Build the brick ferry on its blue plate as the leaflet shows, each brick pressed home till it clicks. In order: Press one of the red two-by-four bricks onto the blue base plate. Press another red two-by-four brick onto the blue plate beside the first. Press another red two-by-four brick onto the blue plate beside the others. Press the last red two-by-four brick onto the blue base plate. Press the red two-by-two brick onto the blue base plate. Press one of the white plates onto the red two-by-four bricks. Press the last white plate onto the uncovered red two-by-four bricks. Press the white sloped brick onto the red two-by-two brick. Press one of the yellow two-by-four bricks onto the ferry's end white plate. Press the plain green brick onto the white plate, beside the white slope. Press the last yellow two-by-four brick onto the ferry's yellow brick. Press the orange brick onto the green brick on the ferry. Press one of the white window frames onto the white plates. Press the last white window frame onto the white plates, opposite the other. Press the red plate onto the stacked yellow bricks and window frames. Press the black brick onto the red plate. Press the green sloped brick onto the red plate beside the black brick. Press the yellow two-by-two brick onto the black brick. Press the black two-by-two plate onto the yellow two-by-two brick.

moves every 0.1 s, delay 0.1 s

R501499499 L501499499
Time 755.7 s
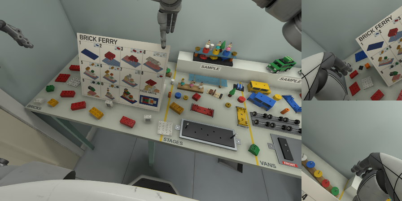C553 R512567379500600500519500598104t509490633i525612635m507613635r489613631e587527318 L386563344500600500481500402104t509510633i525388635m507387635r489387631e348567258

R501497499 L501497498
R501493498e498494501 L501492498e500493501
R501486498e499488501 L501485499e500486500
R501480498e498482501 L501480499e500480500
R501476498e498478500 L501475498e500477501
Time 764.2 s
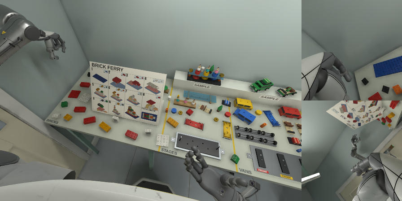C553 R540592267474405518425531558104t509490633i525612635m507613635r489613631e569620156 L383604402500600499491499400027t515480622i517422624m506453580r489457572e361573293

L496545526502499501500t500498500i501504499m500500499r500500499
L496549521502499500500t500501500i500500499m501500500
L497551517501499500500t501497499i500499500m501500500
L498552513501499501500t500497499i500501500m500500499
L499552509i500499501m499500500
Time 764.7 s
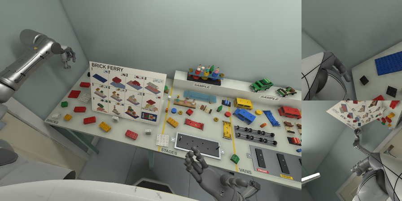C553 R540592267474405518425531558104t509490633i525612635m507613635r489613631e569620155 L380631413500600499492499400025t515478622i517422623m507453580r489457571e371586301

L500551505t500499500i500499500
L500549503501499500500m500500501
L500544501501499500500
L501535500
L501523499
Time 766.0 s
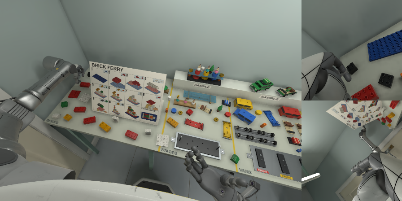C553 R540592267474405518425531558104t509490633i525612635m507613635r489613631e569620155 L380659415500600500493500400024t515477622i517421623m507453580r489457571e380598303

hold
L501498498
hold
L501500499t500498500i500502500
L501506499t501495500i501505500
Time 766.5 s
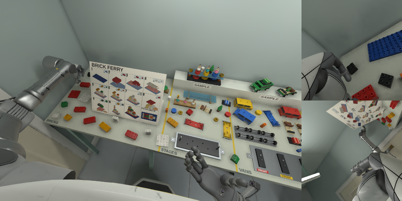C553 R540592267474405518425531558104t509490633i525612635m507613635r489613631e569620156 L380659415500600500493500400024t515477622i517421623m507453580r489457571e379598303

L501513498
L501518498t501495500i501505500
L501518499t501496500i500505500
L501515499t501496500
L501511499t501496500i500505500
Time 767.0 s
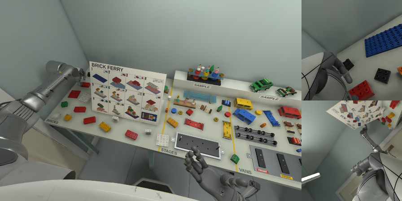C553 R540592267474405518425531558104t509490633i525612635m507613635r489613631e569620155 L380667415500600500493500400013t516470622i518429623m507453580r489457571e383601304

L501505499t501496500i501505500
Lt501496500
L501498499t501496500i501505500
Lt501496500i500505500
Lt500500501i499500500
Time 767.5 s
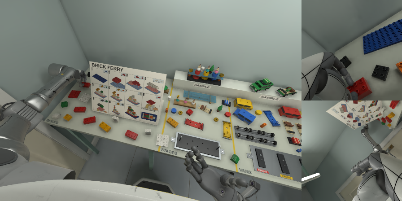C553 R540592267474405518425531558104t509490633i525612635m507613635r489613631e569620156 L380670415500600500493500400006t517465622i519434624m507453580r489457571e384602304

Lt500497499i500503498m500500499
Lt501496498i501504497m500500496r500500497
Lt500497499i500503499
L500497499t500496499m500500496r500500497
L501490499m500500497r500499497
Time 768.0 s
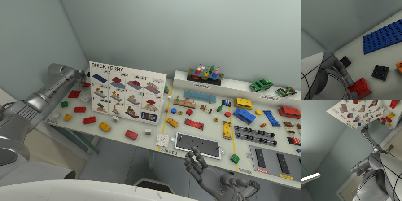C553 R540592267474405518425531558104t509490633i525612635m507613635r489613631e569620156 L380670415500600500493500400006t517465622i518434624m507453577r489456568e384602304

L501481499t500496499
L500471498
L500463498500499500500
L498457497500498500500
L497455496499498500500t500496499i501505498m500500499r500500499
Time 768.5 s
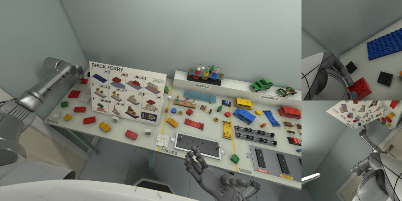C553 R540592267474405517425531558104t509490633i525612635m507613635r489613631e569620155 L380658415500600500494500400005t517465622i518434624m507453574r489455566e379598302

L495455494499497499500t500495499m500500498
L493457492500496499500t500495498i501506497r500499498e483480494
L490463489499496499500t500494498m500499497r500499498
L489471489499497499500t500493497i501507497r500499497
L494484493t500493498m500499497
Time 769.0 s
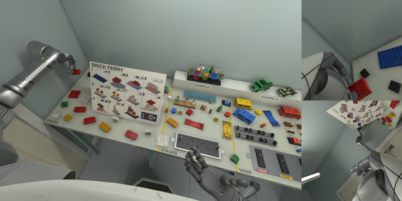C553 R540592267474405517425531558104t509490633i525612635m507613635r489613631e569620156 L376636412500600500500500400005t517465623i518434624m507453572r489455564e370589299

Lt500494498i501506498r500499498
Lt500496499i501504499r499500500
L501499499t500496499m500501502r500501502
Lt500496498m500501503
L501498499t500496498r500501502e493486500
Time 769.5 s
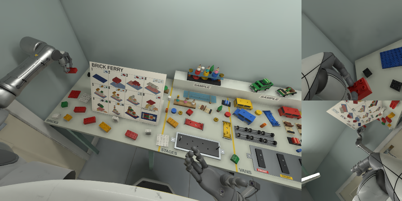C553 R540592267474405518425531558104t509490633i525612635m507613635r489613631e569620155 L374632410501600499502499400006t517465623i519434624m507452570r489455563e368587297

Le488472501
Le487465500
Le490466502
Lt500495499i501505497e493468504
Lt500495499i501506497e495468504
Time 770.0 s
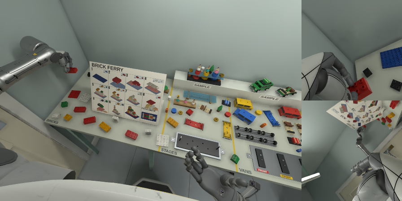C553 R540592267474405518425531558104t509490633i525612635m507613635r489613631e569620156 L374632410501600499502499400005t517465622i519434625m507453572r489455564e363570298

Lt500494499m500499499r500499499e497470505
Lt500493498i501507497m500499498r500499498e499472505
Lt500494498i501506497m500499497e501473506
Lt500496498i501504498m500500499e502477506
Lt500496499m500501501r500500501e503479506
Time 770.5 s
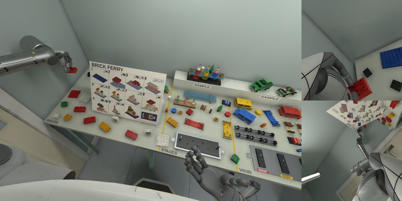C553 R540592267474405518425531558104t509490633i525612635m507613635r489613631e569620156 L374632410501600499502499400006t517465623i519435624m507452570r489454562e362557301

L501499498t500496499i500504499m500501503r500501502e504479509
Re500498500 Lt500496499e506478509
Lt500496499m500500502r500501502e507479509
Le507482509
Le508481509
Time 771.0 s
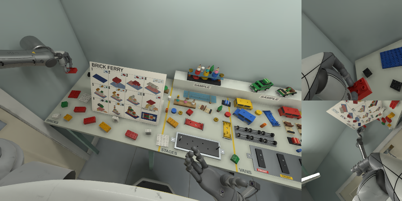C553 R540592267475405518425531558104t509490633i525612635m507613635r489613631e569620156 L374632410501600499502499400005t517465623i518435624m507453572r489455564e364545305

Le508483508
hold
hold
hold
B500500499
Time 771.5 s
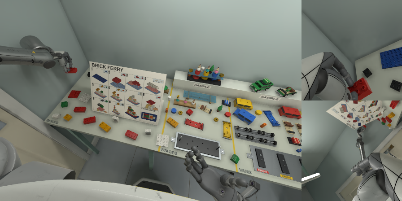C553 R540592267474405518425531558104t509490633i525612635m507613635r489613631e569620156 L374632410501600499502499400005t517465623i518435624m507453573r489456565e367539308

B497503493
B493509483
Lt500496498i501504498m500500501 B488515471
Lt500496498 B484521461
Lt500496499 B481526451
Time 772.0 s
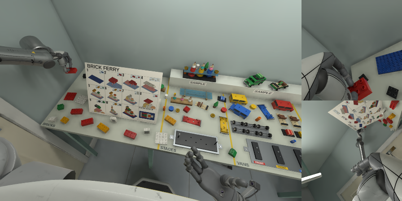C553 R540592266475405518425531558104t509490633i525612635m507613635r489613631e571620157 L374632410501600499502499400005t517465623i518434624m507453573r489456565e366539306

Lt499496499 B478531443
Lt499496499 B475534435
Lt499496498 B473537429
Lt499496498 B471540425
Lt499496498 B471541423
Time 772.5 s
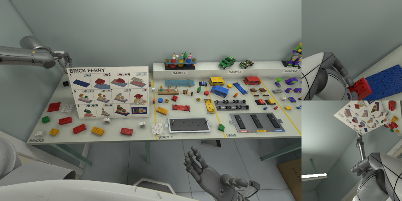C553 R540592267474405518425531558104t509490633i525612635m507613635r489613631e569620155 L374632410501600499502499400006t517465622i519435624m507453574r489456565e366539308

Lt499496499 B471541423
Lt499496499 B471541424
Lt499496499 B472539428
Lt499496499 B474536432
Lt499496499 B477532439
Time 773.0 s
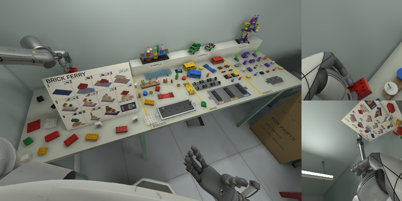C553 R540592267474405518425531558104t509490633i525612635m507613635r489613631e570620156 L374632410501600499502499400006t517465622i519435624m507453574r489456565e368539308

Lt499496499 B479528446
Lt499496499 B483523455
Lt499496499 B487518466
Lt499496499 B491512477
Lt499496498 B495506488
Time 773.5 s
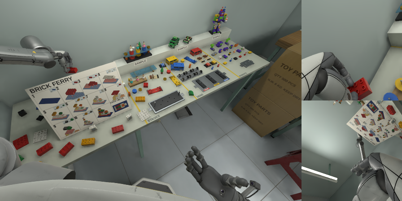C553 R541592267474405518425531558104t509490633i525612635m507613635r489613631e570620156 L375632410501600499502499400006t517465623i519435624m507453574r489456565e368539308

Lt499496498
Lt499496498
Lt499496499
Lt499496499
Lt499496499
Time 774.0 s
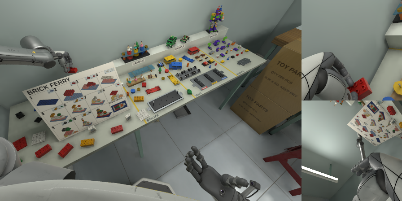C553 R540592267475405518425531558104t509490633i525612635m507613635r489613631e569620155 L374632410501600499502499400006t517465622i519435624m507453574r489456565e367539308

Lt499496499
Lt499496499
Lt499496499
Lt499496499
Lt499496499
L494492493500498500500t499496499
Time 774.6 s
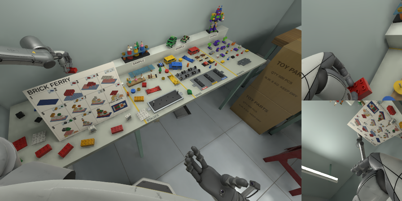C553 R540592267474405518425531558104t509490633i525612635m507613635r489613631e569620155 L374632410501600499502499400006t517465623i519435624m507453574r489456565e367539308

L484482485500496500500t499496499
L472478477500494499500t499496498
L463481472499492499500t499496498
L458490470499491500500t499496499
L456500470500492500500t499496499
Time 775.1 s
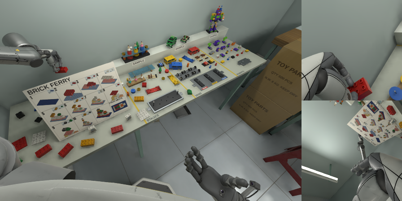C553 R540592267474405517425531558104t509490633i525612635m507613635r489613631e569620156 L363625402502600499510499401006t517465622i519435624m507453574r489456565e361533298

L457509471500493500500t499496499
L458516473500493501500t499496499
L460522475501493501500t499496499
L462528477501494501500t499496499
L466535480501495501500t499496498
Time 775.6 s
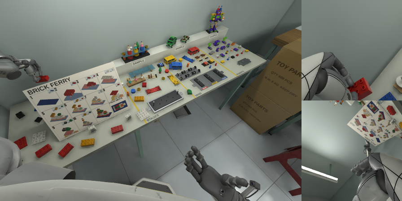C553 R540592267474405518425531558104t509490633i525612635m507613635r489613631e570620156 L337633386501600500526499403006t517465623i519435624m507453574r489456565e356535288

L472541484500496501500t499496498
L479544488500496501500t499495499
L486543492501497501500t499495499i501505498m500500499r500499499
L492539494501498501500t499494498m500500498r500499498
L497532497t499494498i501506497m500500497
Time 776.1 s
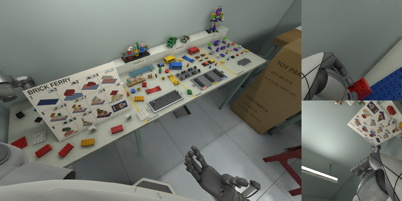C553 R540592267474405518425531558104t509490633i525612635m507613635r489613631e570620156 L325656379500600500532500405006t517465623i519435624m507453573r489455565e356554289

L499520499t499494498r500499498
Lt499495499i500505498m500499498
L501499500t499496498m500499500
Lt499496498i501504498m500500501r500501501
Lt499496498m500501502r500501502
